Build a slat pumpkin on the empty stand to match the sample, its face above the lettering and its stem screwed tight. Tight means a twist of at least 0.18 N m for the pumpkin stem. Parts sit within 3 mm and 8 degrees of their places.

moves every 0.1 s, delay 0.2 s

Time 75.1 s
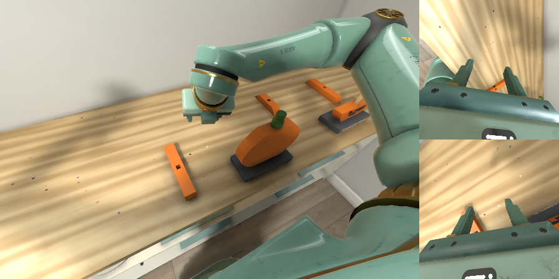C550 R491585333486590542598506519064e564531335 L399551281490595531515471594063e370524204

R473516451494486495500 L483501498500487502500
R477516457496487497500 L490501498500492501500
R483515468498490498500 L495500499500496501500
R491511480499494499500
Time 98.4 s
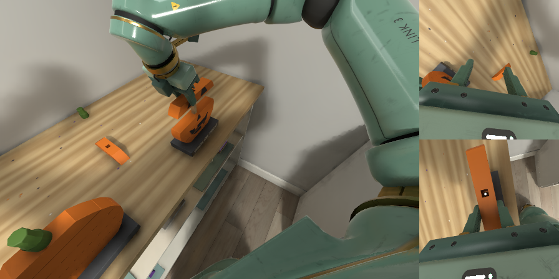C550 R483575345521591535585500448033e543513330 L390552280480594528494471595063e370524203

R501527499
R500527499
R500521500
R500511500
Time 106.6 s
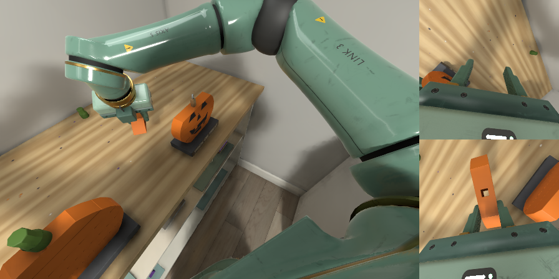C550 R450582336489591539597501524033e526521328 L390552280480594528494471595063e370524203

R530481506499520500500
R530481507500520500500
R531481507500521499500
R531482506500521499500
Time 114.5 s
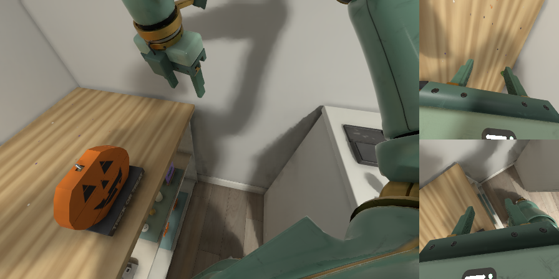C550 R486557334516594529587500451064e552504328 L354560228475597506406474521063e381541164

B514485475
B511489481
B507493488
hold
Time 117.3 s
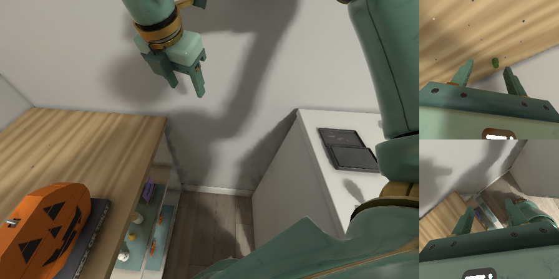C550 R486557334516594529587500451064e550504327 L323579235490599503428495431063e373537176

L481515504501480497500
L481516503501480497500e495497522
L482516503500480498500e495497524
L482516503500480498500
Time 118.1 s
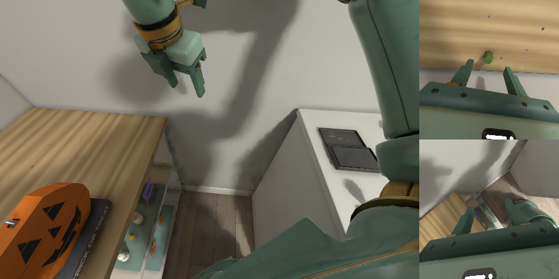C550 R486557334516594529587500451064e550504327 L307594238498600500479500402063e369537199

L496506501
hold
hold
L501499499
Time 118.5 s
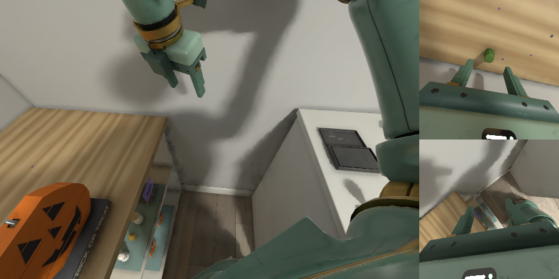C550 R486557334516594529587500451064e550504327 L304598238500600500492500400063e369538204

L501499499500499500500
hold
hold
L504508500500503500500
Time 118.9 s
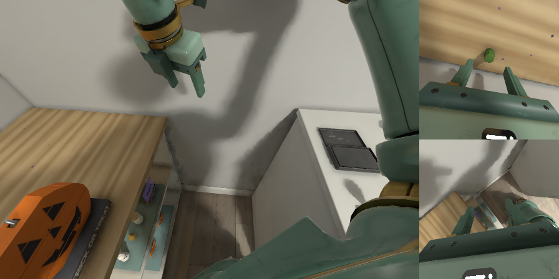C550 R486557334516594529587500451064e550504327 L305598238500600500492500400063e369538204

L507517501500505500500
L505526500500508500500
L502530500500509500500
L500526500500508500500
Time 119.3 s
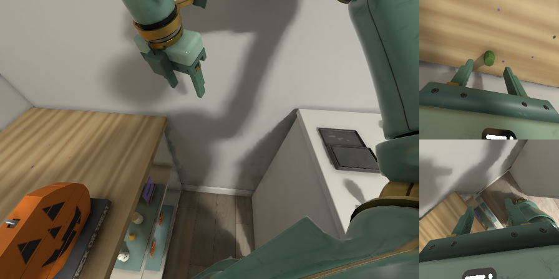C550 R486557334516594529587500451064e550504327 L306603238500600500487500401063e369540202

L500518500500505500500
L500509500500503500500
hold
hold
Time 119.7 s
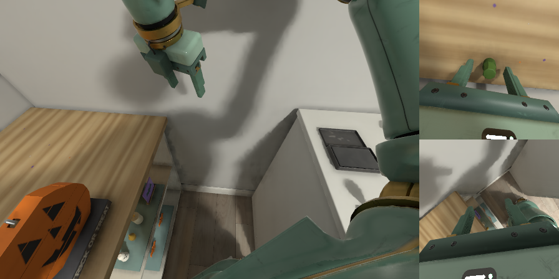C550 R486557334516594529587500451064e550504327 L306613238501600500478500403063e369544204

hold
L501499499
L501499499500500501460
L500499500500500501460
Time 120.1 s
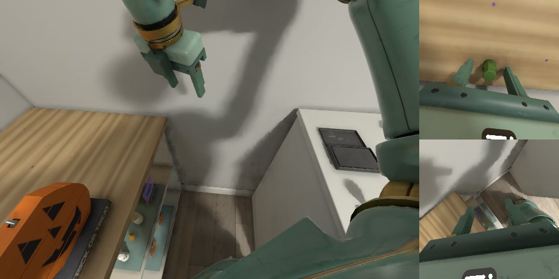C550 R486557334516594529587500451064e550504327 L306613238501600500477500403063e369544204

L500499500500500500460
L501499500500500499490
L502498500500500500490
L507488501501500500490
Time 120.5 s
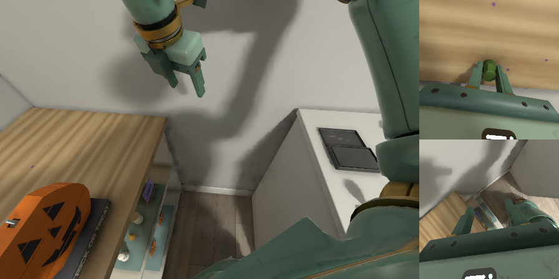C550 R486557334516594529587500451064e550504327 L306613238500600499477499403026e369544204

L515477503
L528469506500501500500
L539467510500502499500
L546469511500503499500
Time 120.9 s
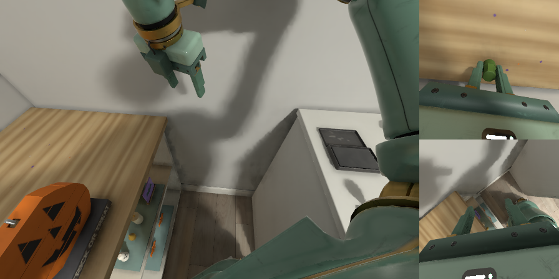C550 R486557334516594529587500451064e550504327 L311607240500600500477500403025e369541198

L549471512500503499500
L550473512499503499500
L551475513499503498500
L552477513500503498500
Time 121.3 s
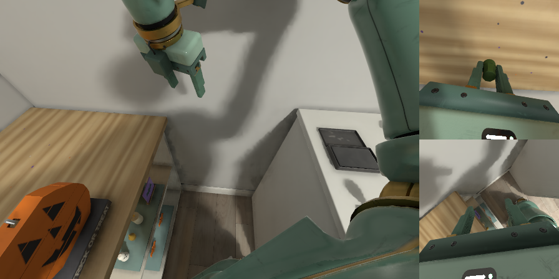C550 R486557334516594529587500451064e550504327 L332593245498600500473500404025e371538183

L552477513500504498500
L552478513500504499500
L552478514499503499500e498493504
L553479514499503499500e497492508
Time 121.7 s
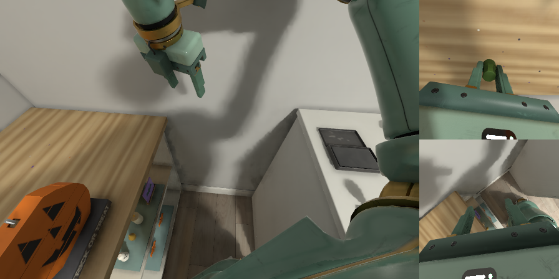C550 R486557334516594529587500451064e550504327 L353584250499600501468500405025e372537180

L553480514500503499500e496491511
L553481514500503499500e496490516
L553481514500503499500e495487519
L554481514500504499500e497485524
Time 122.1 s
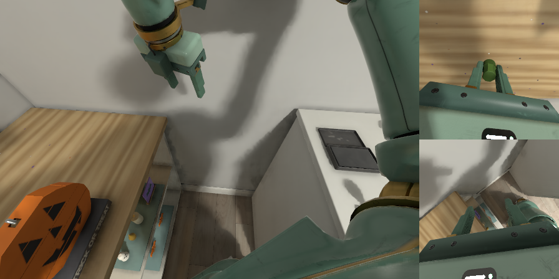C550 R486557335516594529587500451064e550504327 L372577255499600501465500406025e371535182

L554482513499504499500e498483527
L555483514499503499500e498480531
L555485514500503499500e501478536
L554486514500503499500e503478538
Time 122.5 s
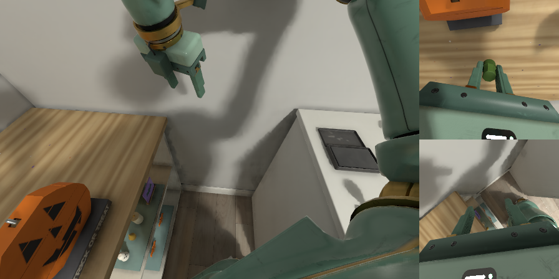C550 R486557334516594529587500451064e550504327 L396569261498600500460499408025e370526195

L552488513500503498500e506477538
L542494511500503499500
L530500508500502499500
L516501503
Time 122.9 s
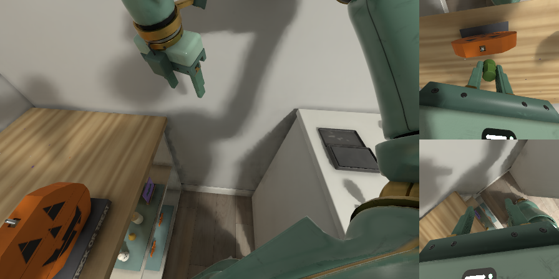C550 R486557334516594529587500451064e549504327 L417564267499600500456499410025e372517209

hold
L501500500
L501500500
L501500500
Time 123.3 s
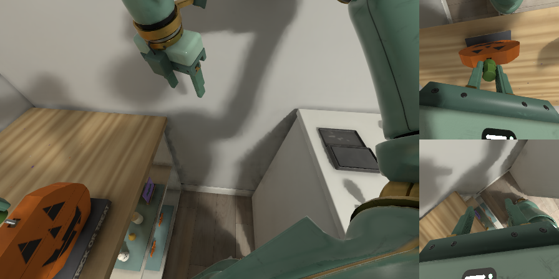C550 R486557334516594529587500451064e550504327 L421565267500600500456500410025e373516213

L500502500
L500504500500501501500
L500505500500501502500
L501505500
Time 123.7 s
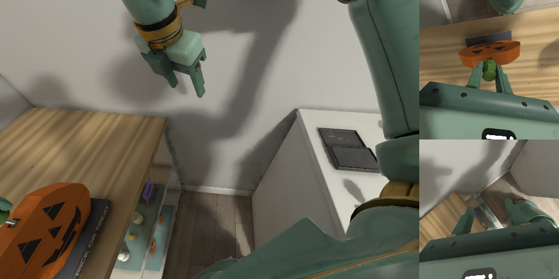C550 R486557334516594529587500451064e550504327 L421566268500600500456500410025e373516213

L500505500500500501500
L499505500
L498505500
L499505499
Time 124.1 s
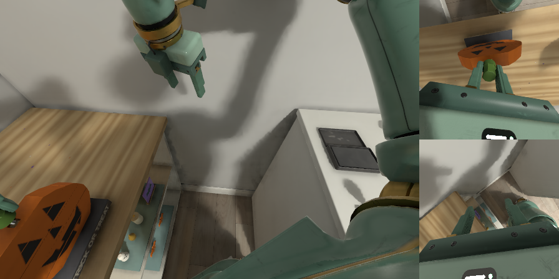C550 R486557334516594529587500451064e550504327 L421568268498600500455499411025e373517214

L500505499
L500506500
L500504500
hold
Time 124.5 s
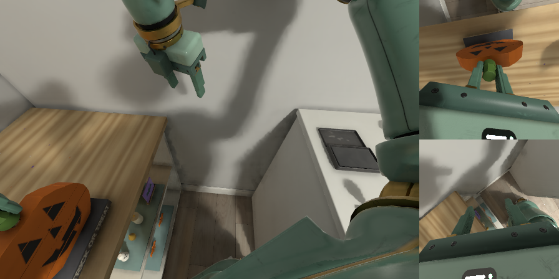C550 R486557334516594529587500451064e550504327 L420570268498600500455499411025e372518214

hold
hold
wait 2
L500500500500514501500
L500501501500535501500
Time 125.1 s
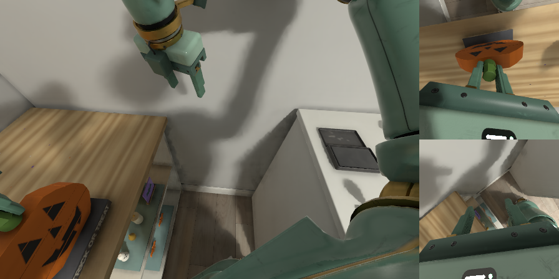C550 R486557334516594529587500451064e550504327 L420571268498600500455499411025e372519214

L501502501499549500500
L501503501499554500500
L501503501499555500500
L501502501499555501500
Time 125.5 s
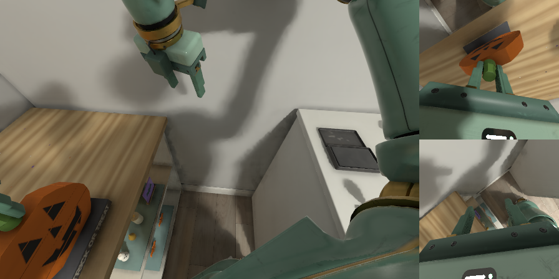C550 R486557334516594529587500451064e550504327 L420571268498600500417498444025e371523215

L501502501499554501500
L501501501499555500500
L502501501499555500500
L502501501499555500500
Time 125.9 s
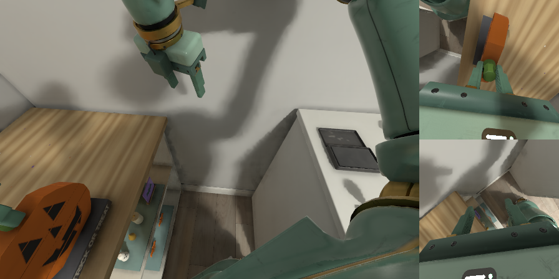C550 R486557334516594529587500451064e550504327 L420571268498600501400498509025e371526216

L502501500499555500500
L502502500499555500500
L502501500499555500500
L502501500499555500500
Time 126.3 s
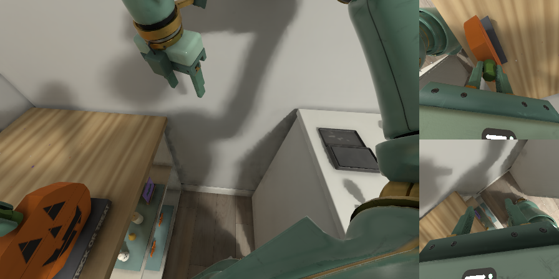C550 R486557334516594529587500451064e550504327 L421571268498600501444498583025e371533219

L502501499498555500500
L502502499498555500500
L502502499498555500500
L501502499498555500500
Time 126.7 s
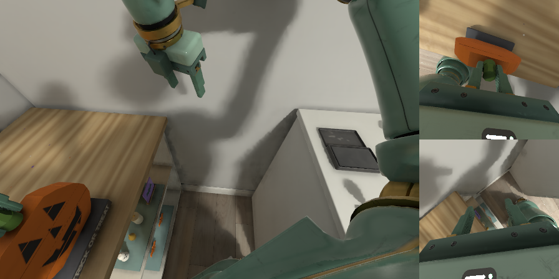C550 R486557334516594529587500451064e550504327 L421571268497600501519500598025e371538220

L501502498498555500500
L501501498498555500500
L501501498498555500500
L501501498498555500500
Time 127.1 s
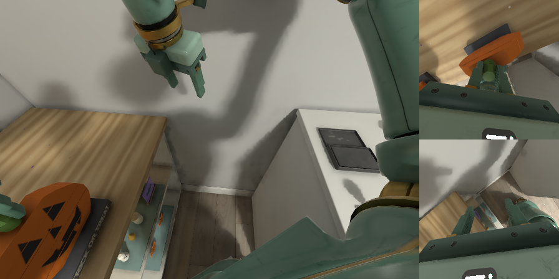C550 R486557334516594529587500451064e550504327 L421571268498600501583501556025e371543222

L500501498498555500500
L500501498498555500500
L500501498498555500500
L500502498498555500500
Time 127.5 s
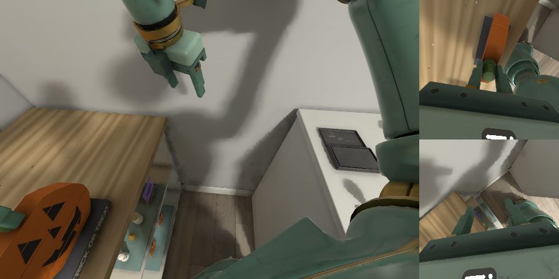C550 R486557334516594529587500451064e550504327 L420571268498600500598502482025e372546223

L500502498499555500500
L499502498498555500500
L499502498498541500500
L499502498499520500500
